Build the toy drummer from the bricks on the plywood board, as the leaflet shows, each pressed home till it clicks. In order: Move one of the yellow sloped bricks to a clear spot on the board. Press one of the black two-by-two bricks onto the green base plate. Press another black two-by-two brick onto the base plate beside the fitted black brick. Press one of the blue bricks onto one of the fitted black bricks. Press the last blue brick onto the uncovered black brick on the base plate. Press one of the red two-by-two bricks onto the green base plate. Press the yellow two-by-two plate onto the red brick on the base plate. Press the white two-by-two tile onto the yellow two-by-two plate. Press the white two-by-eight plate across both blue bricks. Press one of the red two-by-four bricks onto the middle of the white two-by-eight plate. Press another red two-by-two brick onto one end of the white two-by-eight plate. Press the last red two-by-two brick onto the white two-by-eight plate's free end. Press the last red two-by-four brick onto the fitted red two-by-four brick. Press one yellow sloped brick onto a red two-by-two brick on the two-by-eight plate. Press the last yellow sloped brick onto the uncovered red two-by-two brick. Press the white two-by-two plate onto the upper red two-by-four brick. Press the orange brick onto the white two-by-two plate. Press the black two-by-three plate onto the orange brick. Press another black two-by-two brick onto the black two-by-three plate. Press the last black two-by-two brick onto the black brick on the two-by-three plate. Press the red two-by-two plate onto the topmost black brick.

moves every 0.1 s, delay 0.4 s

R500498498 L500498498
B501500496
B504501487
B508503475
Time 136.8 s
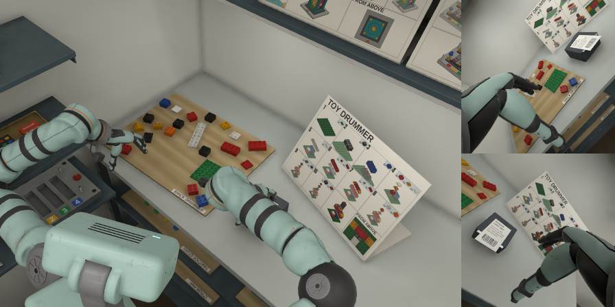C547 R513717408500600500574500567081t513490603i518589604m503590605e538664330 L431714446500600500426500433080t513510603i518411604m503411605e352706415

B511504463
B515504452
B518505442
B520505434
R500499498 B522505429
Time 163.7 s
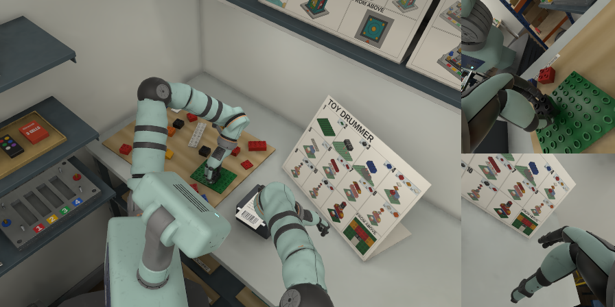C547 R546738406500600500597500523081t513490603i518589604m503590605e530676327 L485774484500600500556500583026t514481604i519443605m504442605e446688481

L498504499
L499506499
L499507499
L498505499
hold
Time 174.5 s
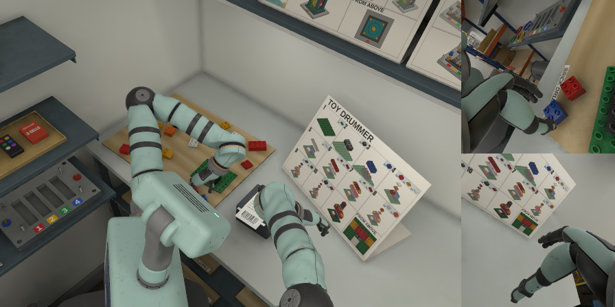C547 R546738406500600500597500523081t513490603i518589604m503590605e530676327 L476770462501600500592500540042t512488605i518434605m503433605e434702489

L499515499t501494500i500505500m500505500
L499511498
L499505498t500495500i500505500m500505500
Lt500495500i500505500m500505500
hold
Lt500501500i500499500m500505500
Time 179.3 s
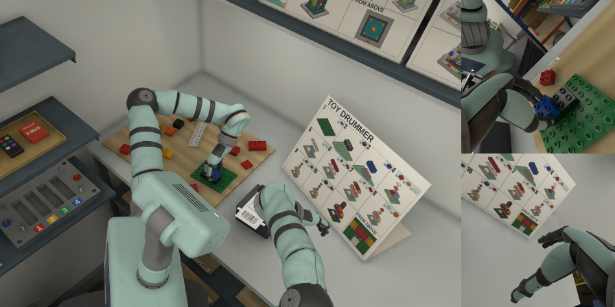C547 R546738406500600500597500523081t513490603i518589604m503590605e530676327 L485771485500600500558500581031t513483604i518439605m503439605e434704490

L488477520500509500500
L481489533500515500500
L478498539500517500500
L478502541501518500500
L477503541501518501500
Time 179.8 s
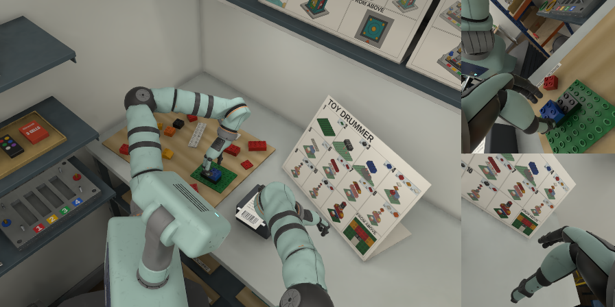C547 R546738406500600500597500523081t513490603i518589604m503590605e530676327 L485764487500600500560500580041t513487604i518434605m503434605e433702489

L477503540501518501500
L477503540501519500500e502502501
L477503541502519500500e501504502
L477503541502518500500
L477503541501518500500
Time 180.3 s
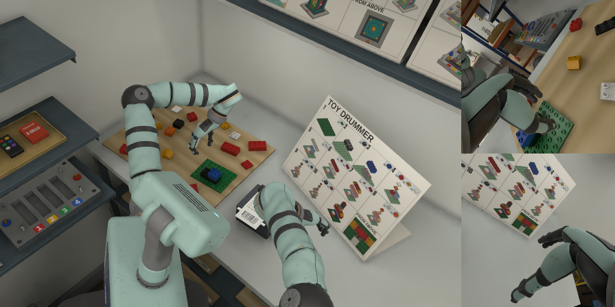C547 R546738406500600500597500523081t513490603i518589604m503590605e530676327 L473762507500600499582500558042t513488604i518433605m503433605e432699487

L477503540501519501500
L477503540502519501500
L477503541502518500500
L477503541501518500500
L477503541501519500500
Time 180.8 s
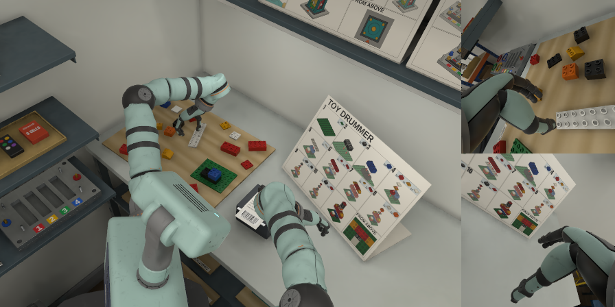C547 R546738406500600500597500523081t513490603i518589604m503590605e530676327 L461765530501600499596500527042t513488604i518433605m503433605e433699488

L477503541502519500500
L477503540502518500500
L477502540502518500500
L478503540502518500500
L479503539501517500500
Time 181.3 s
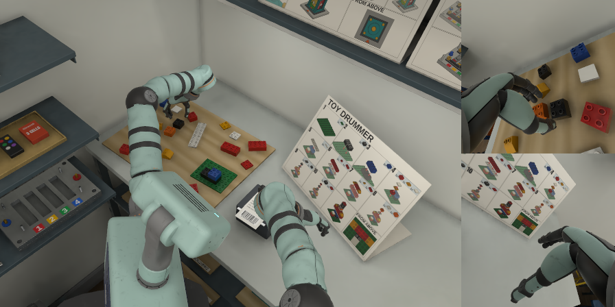C547 R546738406500600500597500523081t513490603i518589604m503590605e531676327 L449767552500600498600500493042t513488604i518433605m503433605e434703489

L482502533501515500500
L486501524502512500500
L492499512
L496498503502502501500
hold
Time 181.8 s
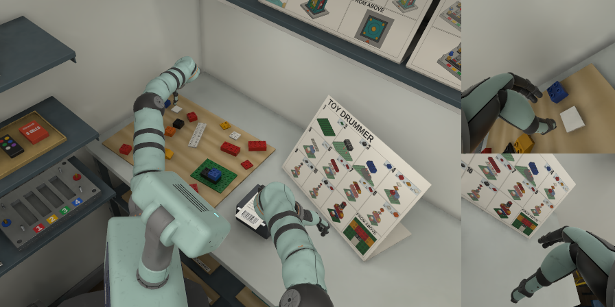C547 R546738406500600500597500523081t513490603i518589604m503590605e531676327 L437770574501600498592499462042t513488604i518433605m503433605e439713494

hold
L499499498
hold
L499503498
L499511497
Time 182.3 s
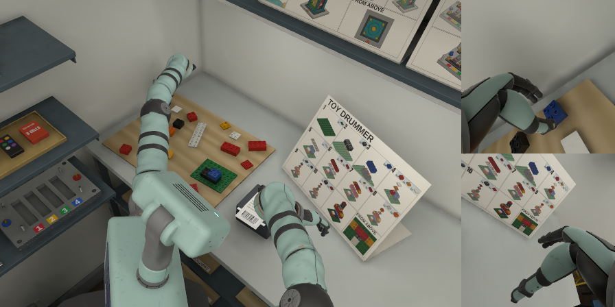C547 R546738406500600500597500523081t513490603i518589604m503590605e531676327 L433770581500600500588500452042t513488604i518433605m503433605e441719495

L499515497t500494500i500505500m500505500
L499514497
L499509498
Lt500496500i500504500m500505500
Lt500496500i500504500m500504500
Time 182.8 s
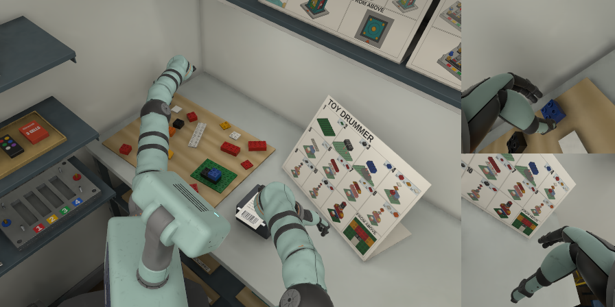C547 R546738406500600500597500523081t513490603i518589604m503590605e531676327 L433773581500600500588500452042t513488604i518433605m503433605e441720496

Lt500496500m500504500
Lt500500499i500499500m501500500
Lt501491498i500504499m501502499
Lt501483496i500510498m500505499
Lt502477493i500514496m500508497
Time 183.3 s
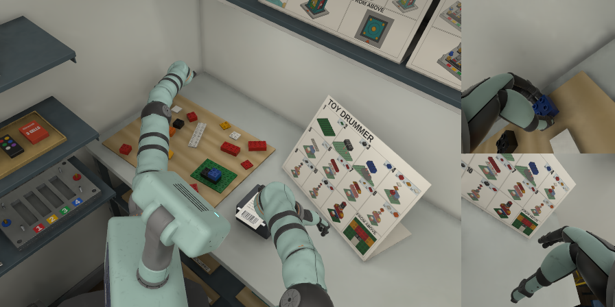C547 R546738406500600500597500523081t513490603i518589604m503590605e531676327 L433778581500600500588500452030t513482605i517439605m503440605e441721496

L499498497
L499498496i499515496m500509497
hold
hold
hold
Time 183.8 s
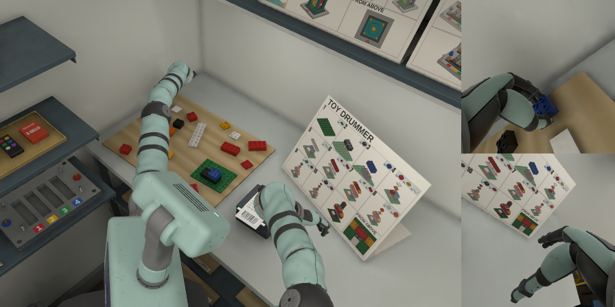C547 R546738406500600500597500523081t513490603i518589604m503590605e531676327 L433778581500600500588500452026t513479604i518440605m503440605e441721496

L501485495500499500500
L503473490500497500500
L508474477500491499500
L514482465500485499500
L518489459500482500500
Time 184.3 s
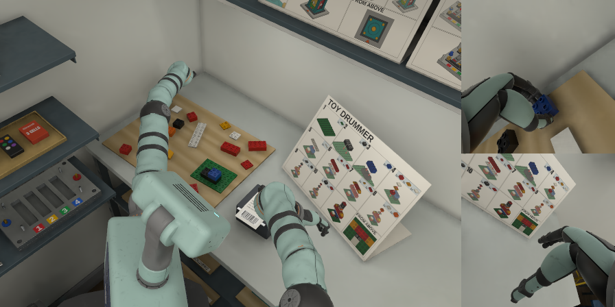C547 R546738406500600500597500523081t513490603i518589604m503590605e531676327 L433778581500600500588500452026t513479604i517441605m503441605e441720496

L519494458499481500500
L518497458498481500500
L518497458499482500500e495493496
L518496458499482500500
L518496458499481499500
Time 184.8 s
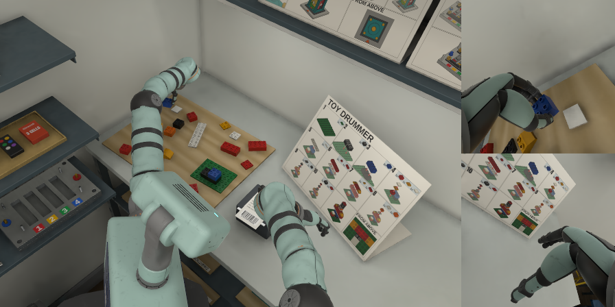C547 R546738405500600500597500523081t513490603i518589604m503590605e531676327 L439768568500600501595500470026t513479604i517441605m503441605e436706491

L518496458499481500500
L518496458498481500500
L518496458498481500500
L519496458499481500500
L519497458499481499500
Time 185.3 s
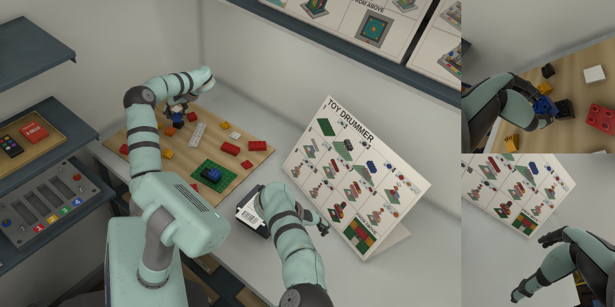C547 R546738406500600500597500523081t513490603i518589604m503590605e531676327 L450766546500600501600500504026t513479604i517441605m503441605e433700488

L518497458499481499500e497503501
L518496458499481500500e497505502
L518496458498481500500t501479493
L518496458498481499500
L519496458499481499500
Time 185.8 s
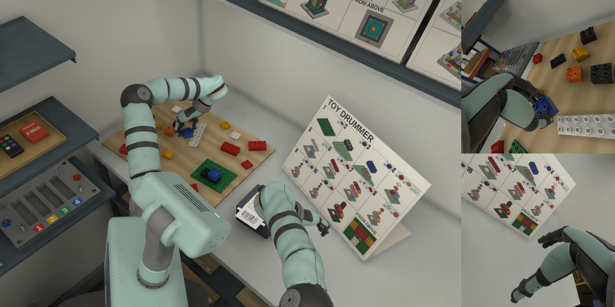C547 R546738406500600500597500523081t513490603i518589604m503590605e531676327 L461765524500600501592500538026t513479604i517441605m503441605e432697486

L519496458499482500500
L517499461498483500500
L512509471498487500500
L507517483499492499500
L503513493
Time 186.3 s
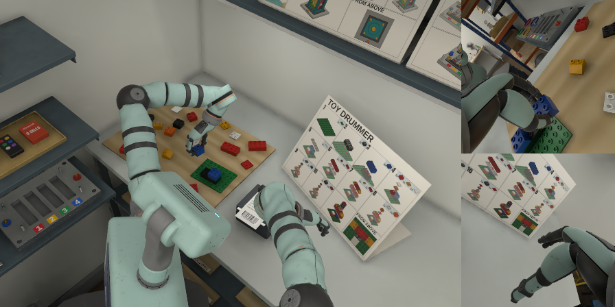C547 R546738406500600500597500523081t513490603i518589604m503590605e530676327 L472764502500600501573499568026t513479604i517441605m503441605e429698486

hold
L499499498
hold
L500498498
L501500498
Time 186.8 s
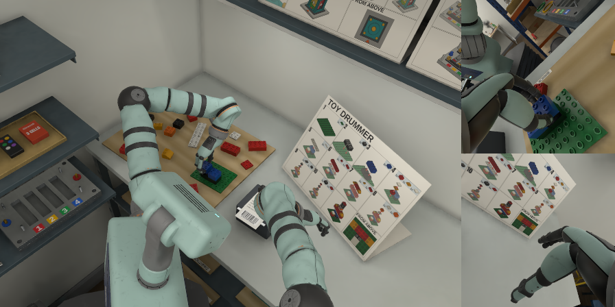C547 R546738406500600500597500523081t513490603i518589604m503590605e531676327 L478769490500600500559500581026t513479604i517441605m503441605e429700487

L502502498
L501503498
L500503499
L499503499
L499504499
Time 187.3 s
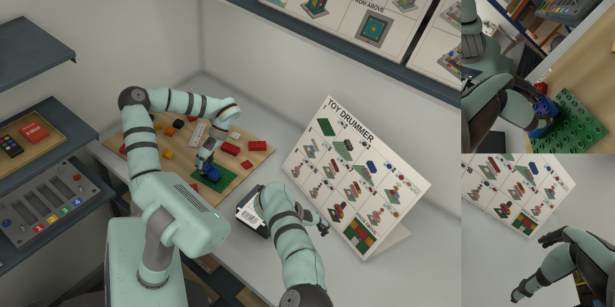C547 R546738406500600500597500523081t513490603i518589604m503590605e530676327 L478769490500600500559500581026t513479604i517441605m503441605e430700487

L499506499
L499507499
L499505499
hold
hold
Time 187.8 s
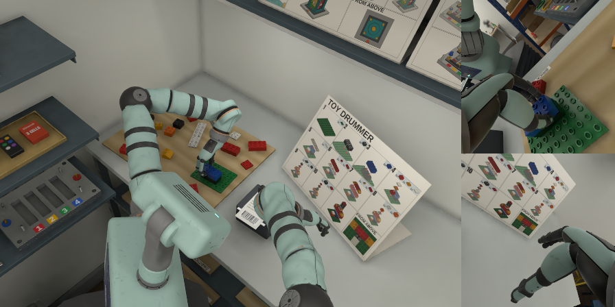C547 R546738405500600500597500523081t513490603i518589604m503590605e530676327 L479771490500600500559500581026t513480604i517441605m503441605e430701488

L500501500
L500498500t500483496i500510498m501505499
L499498499t500494499i500504499m500502499
L499498499t500501500i500500499m500500499
Lt500502500i500499500m500499500
L499497499t500502500i500499500m500499500
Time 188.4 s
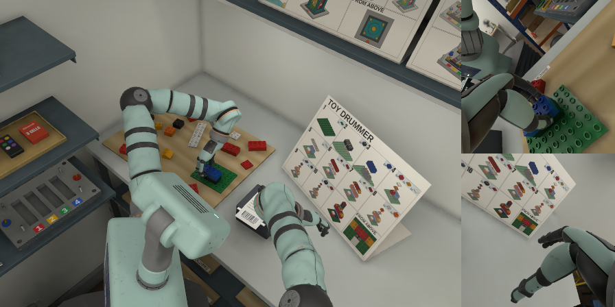C547 R546738406500600500597500523081t513490603i518589604m503590605e531677327 L479772490500600500559500581026t513480604i517442605m503441604e431701488

Lt500502500i500498500m500498500
Lt500505500i500496500m500495500
L500496499i500495500
L499492499t500503500i500497500
L498479501500502500500t500502500i500497500m500497500
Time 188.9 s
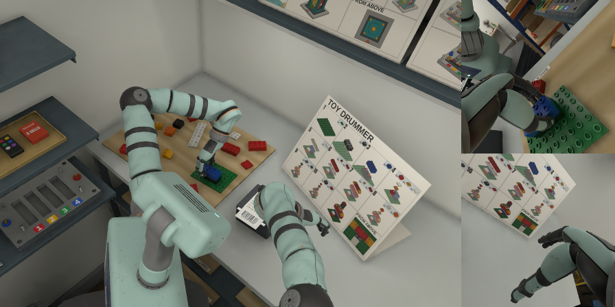C547 R546738406500600500597500523081t513490603i518589604m503590605e530676327 L479771490500600500559500581031t513483604i517440605m503440605e430701488

L498467504500504500500
L497467511500510500500m500499501
L495475518500516501500
L494486521500518501500e507503504
L494495522500518500500
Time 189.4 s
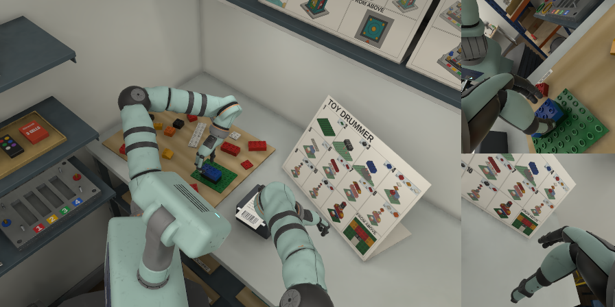C547 R546738406500600500597500523081t513490603i518589604m503590605e530676327 L478765490500600500561500580040t512487604i517435605m503434605e430700487

L494500522500519500500
L494503522501519500500
L494503521501519500500
L493504521501519500500
L493504522501519500500
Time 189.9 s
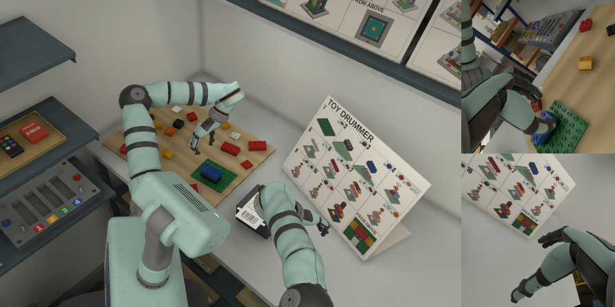C547 R546738406500600500597500523081t513490603i518589604m503590605e530676327 L476757501501600499581500558041t512488604i517434605m503434606e430698487

L493504522501519500500
L494504522501519500500
L494503522501519500500
L494504522501519500500
L494504522501519500500
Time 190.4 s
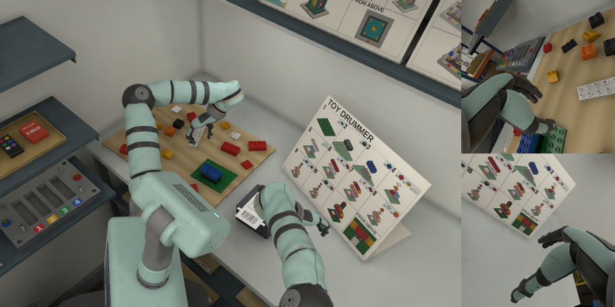C547 R546738406500600500597500523081t513490603i518589604m503590605e530676327 L473759514500600499596500527041t512488604i517434605m503434606e433698487

L493503522501519500500
L493504522501519500500
L494504522501519500500
L494503522500519500500
L493503521500519500500
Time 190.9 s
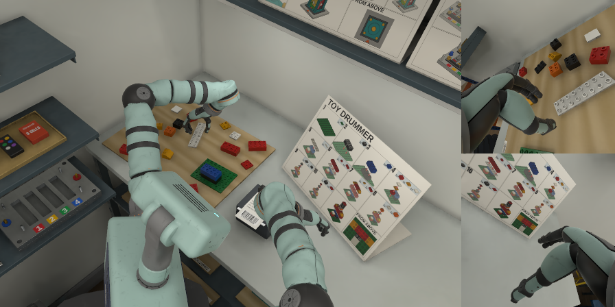C547 R546738406500600500597500523081t513490603i518589604m503590605e530676327 L470762526500600500600500491041t512488604i517434605m503434606e433697487

L493504522501519499500e495503500
L494504522501519499500
L494503522501519500500
L494503522501519500500
L494503522501519499500
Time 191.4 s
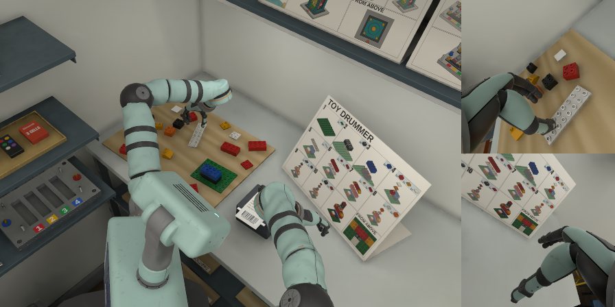C547 R546738406500600500597500523081t513490603i518589604m503590605e531676327 L466765539500600499590500457041t512488604i517434605m503434606e432696486

L493503522501519499500
L493504522501519500500
L494504522501518500500
L494503520501517499500
L496501512501511499500
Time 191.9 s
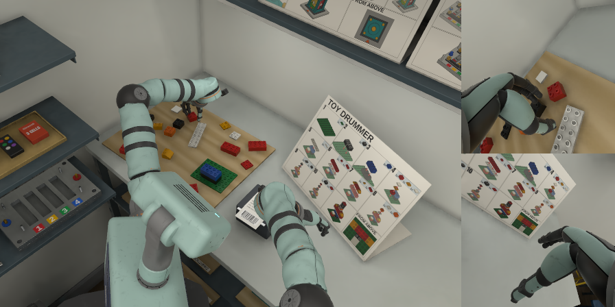C547 R546738406500600500597500523081t513490603i518589604m503590605e531676327 L463768552500600499570500428041t512488604i517434605m503434606e429697485

hold
hold
hold
L499507499
L499515500500501500500t500497501i501502501m500503500
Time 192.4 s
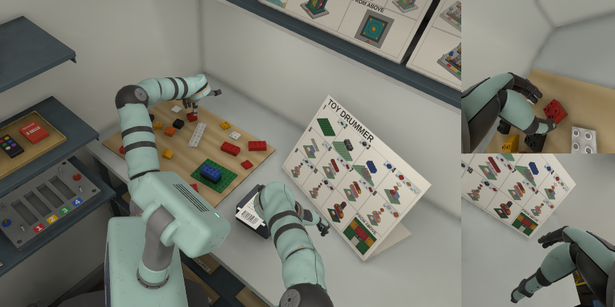C547 R546738406500600500597500523081t513490603i518589604m503590605e531676327 L461770561500600500548500412041t512488604i517434605m503434606e428698485

L499515500t500495501i501504501m500505500
L499511499500500500500t500495500m500506499
L499505498t500495500i500505500m500506500
Lt500494500i500506500m500505500
Lt500495500i500506500m500505500
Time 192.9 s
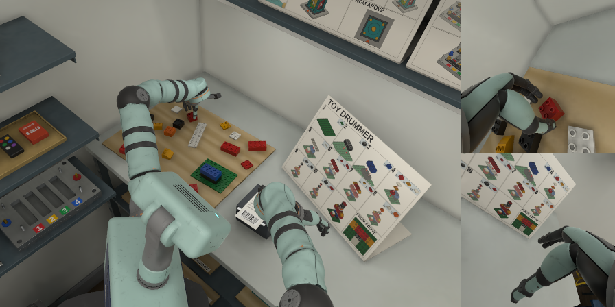C547 R546738406500600500597500523081t513490603i518589604m503590605e531676327 L460775562500600500547500412039t512487605i518434605m503435606e429699486

Lt500500499i500506500m500499500
Lt501491498i499505499m500503499
Lt501482495i499510497m501506498
Lt502474492i499514495m501508497
hold
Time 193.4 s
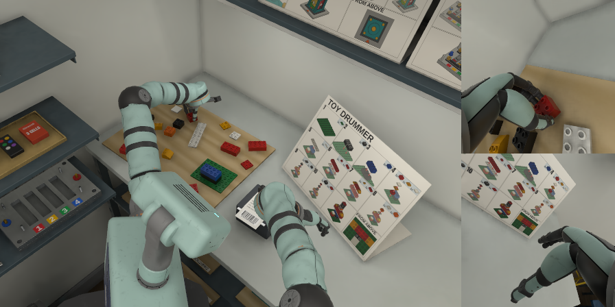C547 R546738406500600500597500523081t513490603i518589604m503590605e531676327 L460777562500600500548500412028t513482605i518441606m503441606e430700487

L499498499i500515495m500509497
L499498500
hold
hold
hold
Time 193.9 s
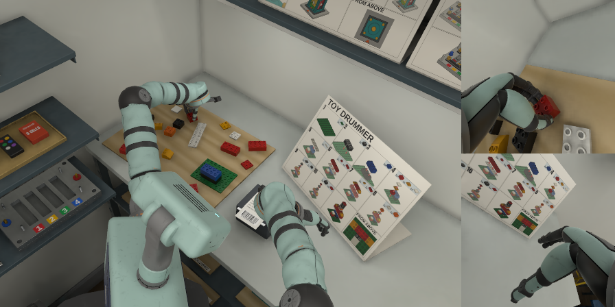C547 R546738406500600500597500523081t513490603i518589604m503590605e531676327 L460777562500600500548500412026t512480604i518442605m504441605e430700487

L500486496
L502476492500499500500
L508477478500495500500
L514485464500492500500e494493495
L517493457500491500500
L518498454500491500500
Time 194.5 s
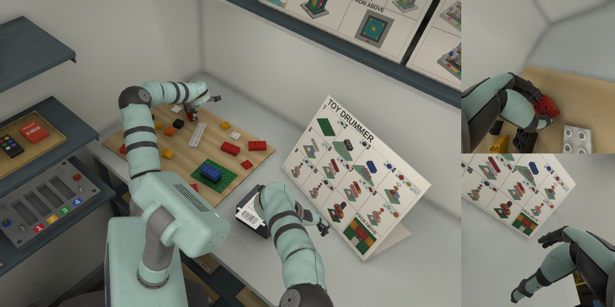C547 R546738406500600500597500523081t513490603i518589604m503590605e531676327 L461775562500600500548500412026t512481604i518442605m503442605e429699487

L518501453499491500500
L518501453499490500500
L518501453499490500500
L518501453499490500500t504476492
L519501453499490500500
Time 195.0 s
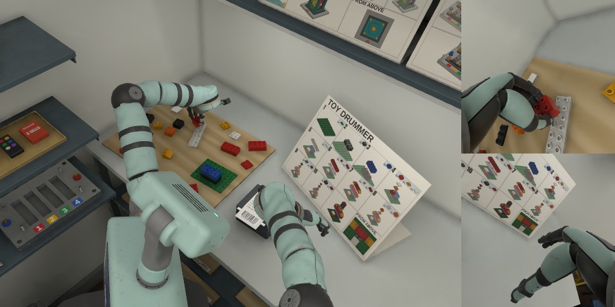C547 R546738406500600500597500523081t513490603i518589604m503590605e531676327 L469769544500600501559501419026t512481604i518442605m503442605e427694483

L518501453499490500500
L518501453499491500500
L518502454499491500500
L514505462499492500500
L510507472499494500500
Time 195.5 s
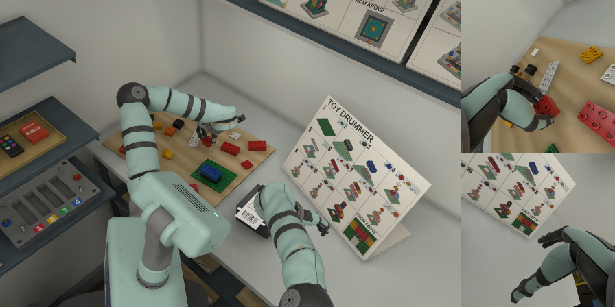C547 R546738406500600500597500523081t513490603i518589604m503590605e530676327 L479770519500600501572501431026t513480604i518442605m503442605e431695485

L505505484
L501501494499499500500
hold
Lt501477493
hold
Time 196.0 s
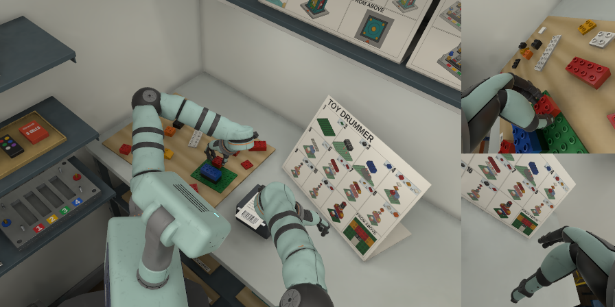C547 R546738406500600500597500523081t513490603i518589604m503590605e530676327 L488773498500600501582501442026t514480604i518442605m503442605e438705491

L499500499500502500500
L499502498500503500500
L498503498
L498503499500501500500
L499503499
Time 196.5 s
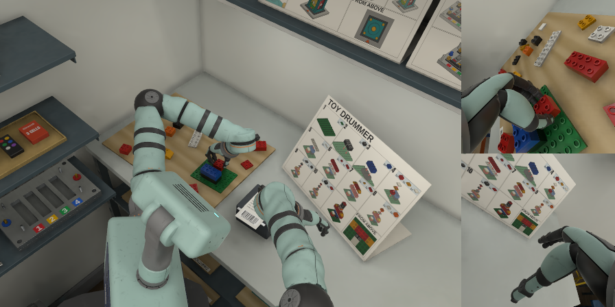C547 R546738406500600500597500523081t513490603i518589604m503590605e530676327 L489773497500600500582500443026t514480604i518442605m503442605e439706492

L499505499
L499508499
L499510499
hold
hold
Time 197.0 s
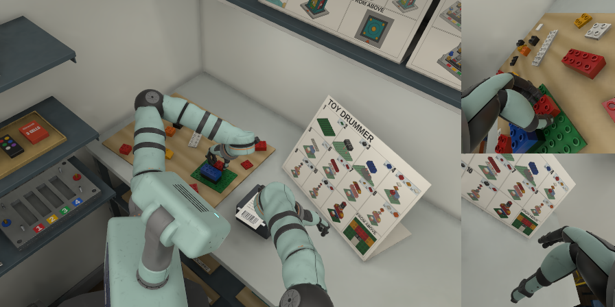C547 R546738405500600500597500523081t513490603i518589604m503590605e530676327 L489775497500600500580500441026t513480604i518442605m503442605e439706492

hold
L499501500
L499496500
L499495500
L499495499
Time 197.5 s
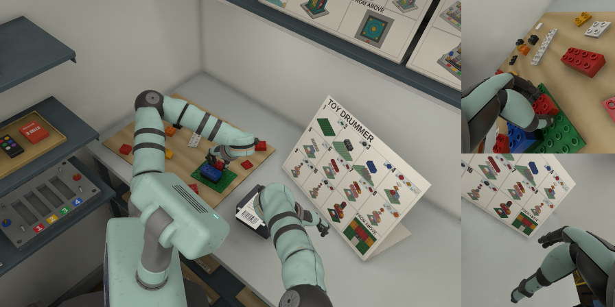C547 R546738405500600500597500523081t513490603i518589604m503590605e531676327 L489776497500600500580500441025t513480604i519442605m503442605e440707492

hold
hold
hold
hold
hold
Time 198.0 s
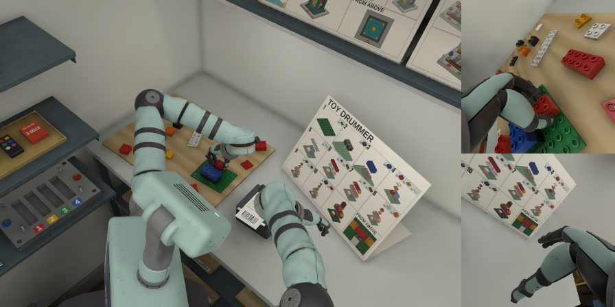C547 R546738406500600500597500523081t513490603i518589604m503590605e530676327 L489775497500600500580500441026t513481604i519442605m503442605e439706492

L499498499
hold
L498500499
L498502499500499500500
L499502499
L499503499
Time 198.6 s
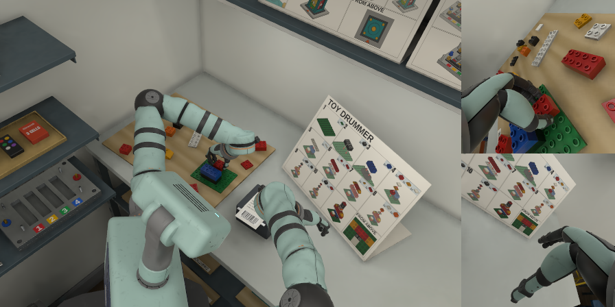C547 R546738406500600500597500523081t513490603i518589604m503590605e530676327 L489775497500600500580500441026t513481604i519442605m503442605e439706492

L499504499
L499506499
L499508500
L499508500
hold
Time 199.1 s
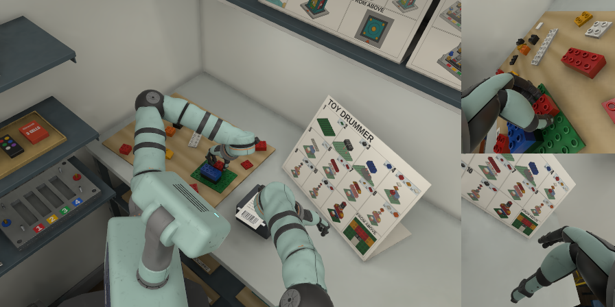C547 R546738406500600500597500523081t513490603i518589604m503590605e530676327 L489776497500600500581500441026t513481604i519442605m503442605e440707492

hold
hold
L499502499
L499498499t501482495i499511497m500506498
L499497499500500500500t500494499i500504500m500502500
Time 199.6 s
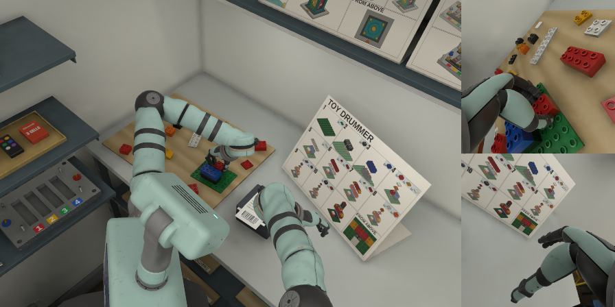C547 R546738405500600500597500523081t513490603i518589604m503590605e530676327 L489777497500600500581500441026t513480604i518442605m503442605e440707492

L499497499t500501500i500499500m500499500
Lt500501500i500499500m500499500
Lt500501500i500498500m500498500
Lt500502500i500498500m500498500
L498497499t500505500i500494500m500495500
